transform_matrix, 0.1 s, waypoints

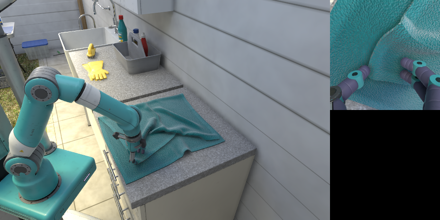R 372 212 896, 0 16 -99, 1 99 16, 39, tips 0 -27 122, 10 27 123, -10 26 123. Camera 671 -350 1578, -25 77 -58, 95 31 0
matrix: -1.000 0.006 -0.004 0.372 0.005 0.987 0.161 0.212 0.005 0.161 -0.987 0.896; gripper: 0.039; thumb: 0.000 -0.027 0.122; index: 0.010 0.027 0.123; middle: -0.010 0.026 0.123

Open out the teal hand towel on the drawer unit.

matrix: -1.000 0.018 -0.001 0.372 0.018 0.987 0.158 0.221 0.004 0.158 -0.987 0.896; gripper: 0.040; middle: -0.010 0.028 0.123
